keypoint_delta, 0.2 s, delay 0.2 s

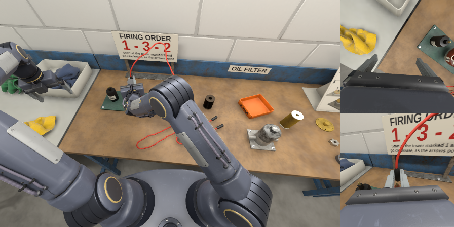R -209 547 582, -23 14 96, 97 0 23, 14. L -515 492 424, -6 99 14, 92 0 40, 110. Base. Head 0 56. Camera 700, 0 83 55, 100 0 0

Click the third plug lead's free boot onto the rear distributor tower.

R497511497514490505486490498 L500500500 B500500500
